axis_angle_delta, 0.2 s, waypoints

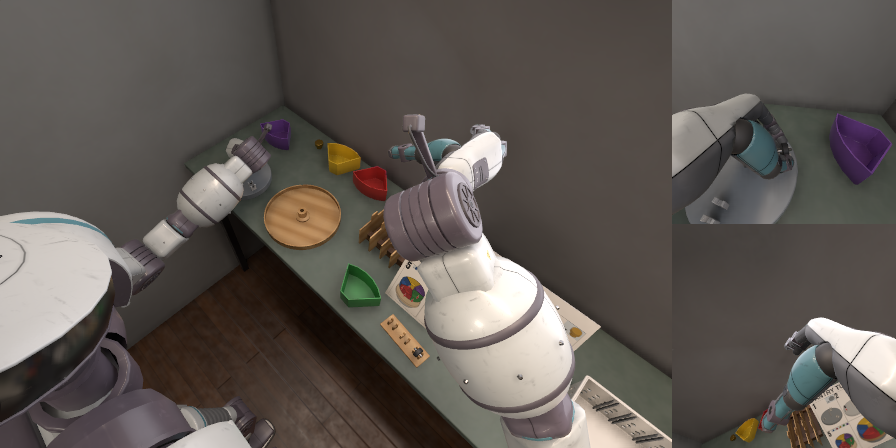R 611 -46 586, 41 74 -54, 88 -48 1, 119, tips 21 -14 152, 30 130 154, 6 130 154. L 615 649 55, 49 21 -85, 40 -92 0, 9, tips 22 -39 153, 24 -80 154, 9 -56 78. Base. Camera 173 -271 1024, 39 42 -82, 73 -68 -1

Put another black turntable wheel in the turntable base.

right position: -0.1 0.0 0.0; rotation: 0.01 0.98 -0.18 0.2; thumb: 0.0 0.0 0.0; index: 0.0 0.0 0.0; middle: 0.0 0.0 0.0
left position: -0.2 -0.1 -0.9; rotation: 0.39 -0.92 0.00 4.9; gripper: 0.0; thumb: 0.3 -1.7 -0.5; index: 0.2 1.6 -0.5; middle: 0.0 0.1 0.1
base: 0.0 0.0 0.0
